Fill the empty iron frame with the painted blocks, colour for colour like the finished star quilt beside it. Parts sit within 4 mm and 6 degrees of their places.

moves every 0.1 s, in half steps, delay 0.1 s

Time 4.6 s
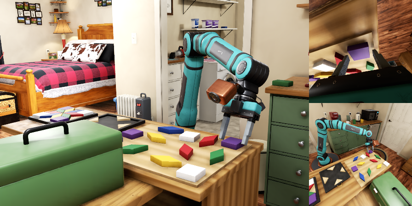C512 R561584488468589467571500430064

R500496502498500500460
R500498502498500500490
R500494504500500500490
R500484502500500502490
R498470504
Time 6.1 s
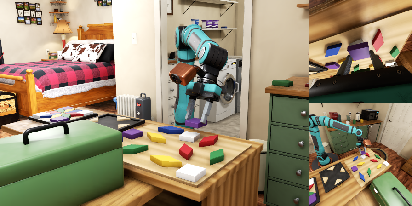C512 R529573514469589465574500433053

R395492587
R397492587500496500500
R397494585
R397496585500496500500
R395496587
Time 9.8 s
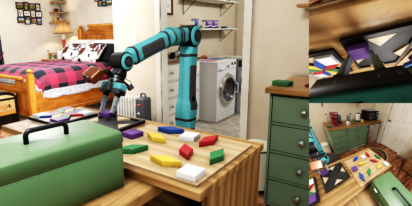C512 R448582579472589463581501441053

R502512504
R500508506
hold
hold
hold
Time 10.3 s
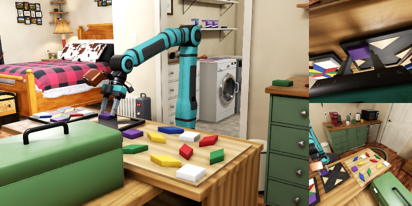C512 R448584580472589463581501441053

R500498502500500500517
hold
hold
R502498500
R502496500
R502484500
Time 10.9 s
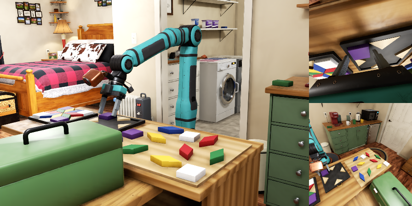C512 R447584580472589463581501441070

R504470500
R516454488
R534448472
R560450448500498500500
R580456429
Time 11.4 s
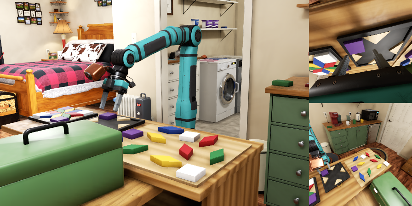C512 R452575576472589463581501441070

R595468417500496498500
R601476411500496498500
R601482411
R603486411498496500500
R603488411498496500500
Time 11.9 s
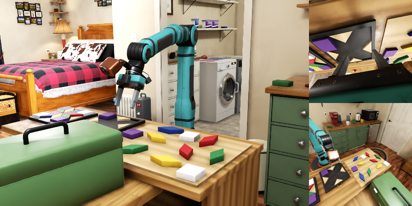C512 R473570556473589463582501443070

R603492411498494500500
R601496411
R601498411500496498500
R601500411500496498500
R601502411
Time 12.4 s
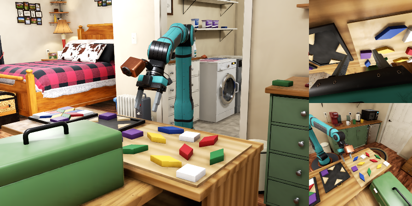C512 R495570536474589462584501445070

R601506411498496498500
R601508413498496498500
R601512413498494498500
R599518415
R590524421500496500500
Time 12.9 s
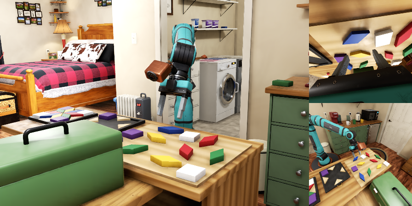C512 R517572517476589461585500448070

R576530432500496500500
R554532454
R534530472
R518518488
R508508496
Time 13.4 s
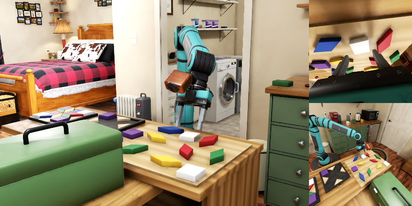C512 R529579506477589461586501449070

hold
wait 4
R498496504
hold
R498496504
hold
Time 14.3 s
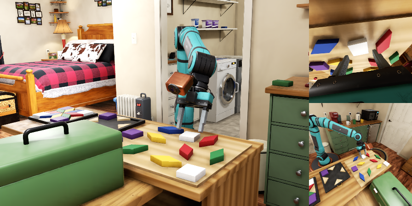C512 R529579506477589461586500449070

hold
R500508504
R500518504
R500524502
R500520502
R500512502
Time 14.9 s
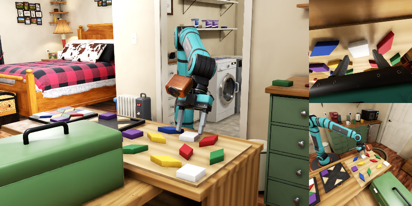C512 R528583506477589461586500449070

hold
hold
hold
R500496502500500500460
R500496502500500500460
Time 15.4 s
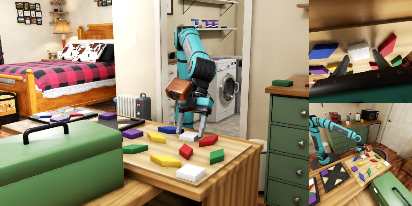C512 R528584506477589461586500449062

R500496502500500500460
R500496504500500500490
R500494504500500500490
R500482504498500500490
R498468504
R486452516
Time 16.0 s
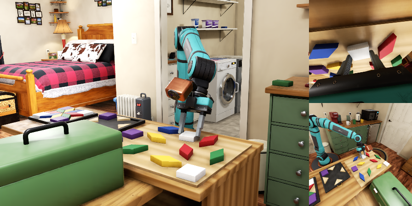C512 R528583506477589461586500449053

R470446532500502500500
R444452558
R424462580500504500500
R407474595500506500500
R401480599500506500500
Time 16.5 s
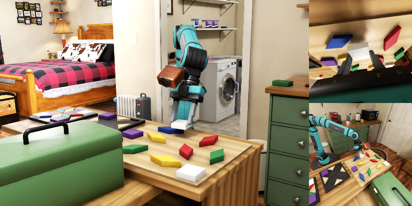C512 R518574516477589461585500448053

R401488599500506500500
R401492599500506500500
R401496599
R401500599502506502500
R401506599502506502500
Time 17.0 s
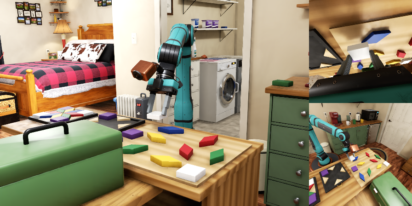C512 R497572537476589461583499445053

R403508597
R411512591500506500500
R422518580
R444524560
R462526540500502502500
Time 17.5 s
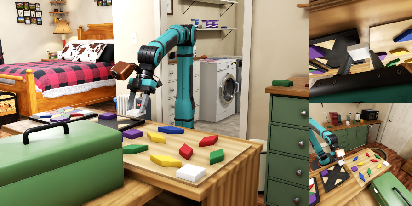C512 R477575557474589463581499442053

R482518522
hold
hold
R500498502
hold
hold
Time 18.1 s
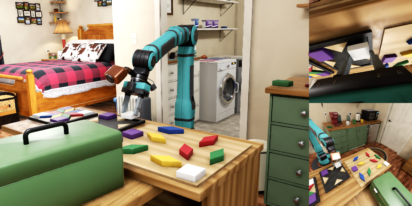C512 R474578560473589463581500441053

hold
hold
R502498500
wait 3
R502502502
R502508502
R500516502
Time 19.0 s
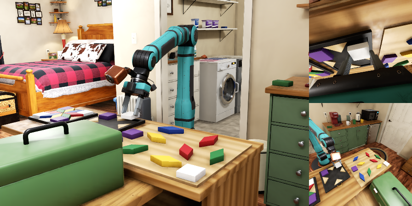C512 R474579560473589463581500441053

R500518502
R500518502
R502514502
R502510502
R504508502
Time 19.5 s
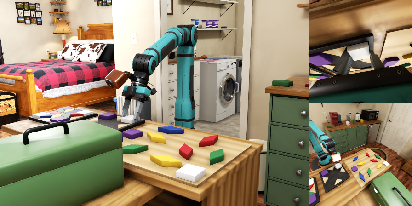C512 R474583560473589463581500441053

hold
hold
R502498502502500500500
hold
hold
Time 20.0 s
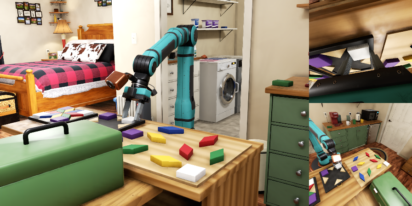C512 R474584560473589464581500441053

R500498502500500500510
hold
hold
hold
R502494502
R502484502
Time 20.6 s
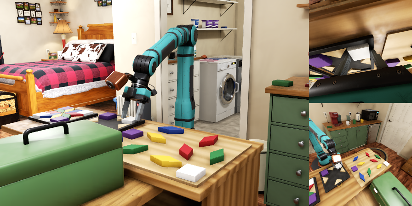C512 R474584560473589464581500441063

R504470500
R514454490
R530444474498498500500
R554446450498494500500
R576454430500492500500
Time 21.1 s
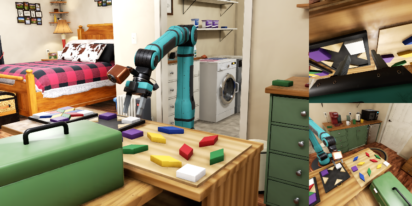C512 R478575556473589463581500442063

R591466417500492500500
R597474413500492500500
R597482413498492500500
R597486413498492500500
R597490411498492500500
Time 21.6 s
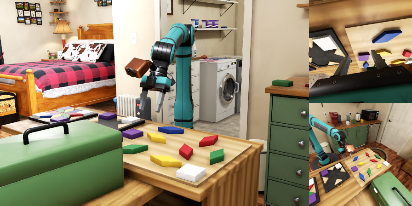C512 R499570537475589462585501447063

R597494411498492500500
R599498411498492498500
R597500413498492498500
R597502413498492498500
R597506413500492500500
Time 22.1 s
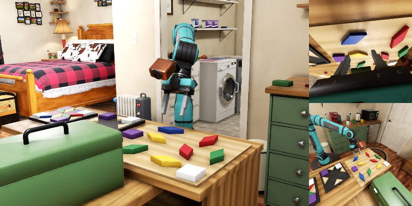C512 R522570515478589460588500452063

R597514413500492500500
R595518415500492500500
R584524423498492500500
R572528434498492498500
R552532454
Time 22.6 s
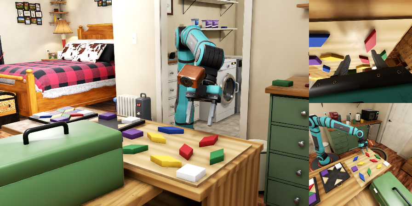C512 R539575499479589459590501457063

R534532472498496498500
R516522488
hold
hold
hold
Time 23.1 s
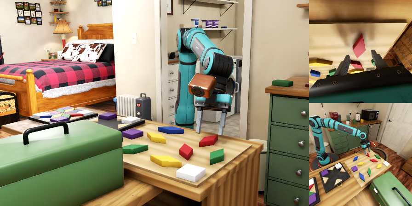C512 R543579495481589458591500458063

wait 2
R500508504500500500491
R500518504
R500522504
R500518502
R500508502
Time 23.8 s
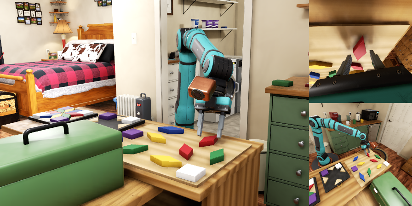C512 R543583495481589458591500458054

hold
hold
hold
R500498502
R500498502500500500460
R500498502500500500460
